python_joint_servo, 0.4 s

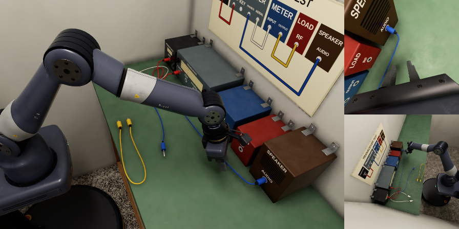R joints 25 49 59 -7 53 21, 630 -290 104, 25 -23 -94, -68 -74 0, 31. Torso joints 510. Base. Camera 293 -584 730, 31 62 -72, 91 -41 4
arm.servo_j([0.435, 0.852, 1.034, -0.129, 0.922, 0.369])
arm.gripper.move(0.031)
torso.move(0.510)
base.move(0.000, 0.000, 0.000)

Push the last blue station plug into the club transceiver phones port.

arm.servo_j([0.228, 0.692, 1.326, -0.394, 0.987, 1.263])
